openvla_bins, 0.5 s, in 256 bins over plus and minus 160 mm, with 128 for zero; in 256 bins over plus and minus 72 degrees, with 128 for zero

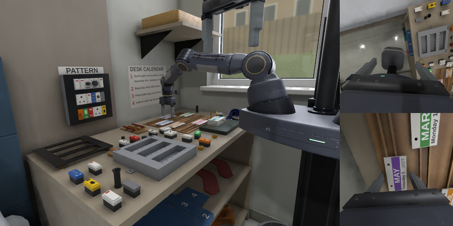R -13 12 1272, 3 98 22, 73 13 -67, 72. L 123 -146 397, 3 98 21, -54 -16 82, 110. Base. Camera 1093, -3 -98 -21

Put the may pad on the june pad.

128 130 129 128 128 128 123 128 128 128 128 128 128 255 128 128 128
